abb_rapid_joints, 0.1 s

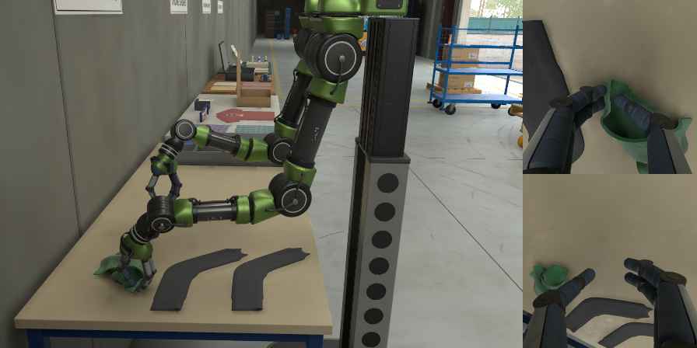R joints -17 13 97 20 -71 152, 582 -25 963, 5 4 -100, -70 -71 -7, 40, tips 0 -29 145, 12 28 146, -12 28 147. L joints 13 9 81 21 -51 148, 596 301 838, 7 -1 -100, 98 -20 7, 11, tips 0 15 145, 12 -13 147, -12 -13 147. Torso joints 713. Base. Camera 245 1438 1556, 1 -95 -32, -100 -1 2
T_ROB_R: MoveAbsJ [-17.2,13.5,96.7,19.9,-70.7,152.0], vmax, fine, tool0;
T_ROB_R: g_MoveTo 40.5;
T_ROB_R: Set_thumb [0.0,-29.5,145.3];
T_ROB_R: Set_index [11.5,28.1,146.4];
T_ROB_R: Set_middle [-11.5,28.1,146.7];
T_ROB_L: MoveAbsJ [12.6,9.3,81.3,21.2,-51.4,148.1], vmax, fine, tool0;
T_ROB_L: g_MoveTo 10.8;
T_ROB_L: Set_thumb [0.0,15.0,144.9];
T_ROB_L: Set_index [11.5,-12.6,146.8];
T_ROB_L: Set_middle [-11.5,-13.2,146.6];
Set_torso [712.8];
Set_base [0.0,0.0,0.0];

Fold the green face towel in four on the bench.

T_ROB_R: MoveAbsJ [-17.2,13.5,96.6,19.8,-70.7,152.1], vmax, fine, tool0;
T_ROB_R: g_MoveTo 40.8;
T_ROB_R: Set_thumb [0.0,-30.4,145.2];
T_ROB_R: Set_index [11.5,28.1,147.0];
T_ROB_R: Set_middle [-11.5,27.9,147.0];
T_ROB_L: MoveAbsJ [12.6,9.7,80.4,21.8,-50.9,147.8], vmax, fine, tool0;
T_ROB_L: g_MoveTo 3.1;
T_ROB_L: Set_thumb [0.0,11.0,145.9];
T_ROB_L: Set_index [11.5,-7.6,146.8];
T_ROB_L: Set_middle [-11.5,-8.2,146.6];
Set_base [0.0,0.1,0.0];
